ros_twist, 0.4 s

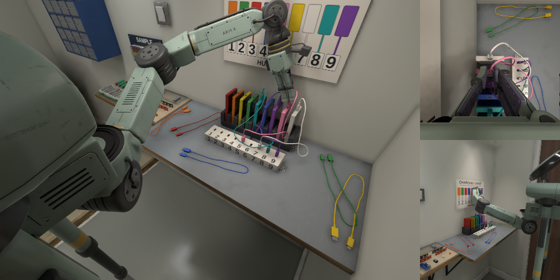R 792 -180 204, 0 -42 -91, -100 -1 0, 11. Base. Camera 168 -330 534, 58 47 -66, 60 -80 -4

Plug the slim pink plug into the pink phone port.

twist: {linear: {x: 0.001, y: 0.002, z: -0.021}, angular: {x: 0.00, y: 0.00, z: 0.00}}
gripper: {position: 0.007}
cmd_vel: {linear: {x: 0.000, y: 0.000}, angular: {z: 0.000}}
